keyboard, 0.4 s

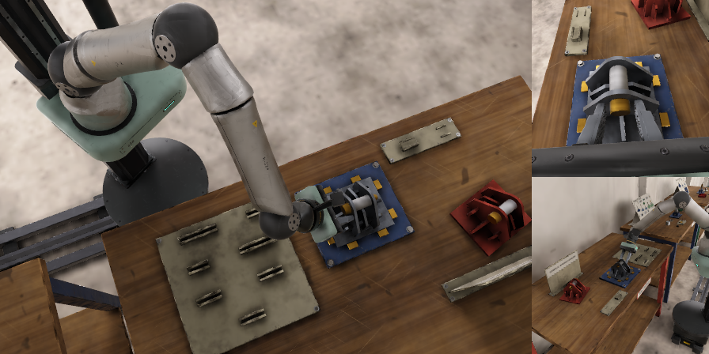R 179 959 270, 67 69 28, 38 0 -92, 36. Camera 1045, 0 94 34, 100 0 0

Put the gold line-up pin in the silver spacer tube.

> a14 r23 s6
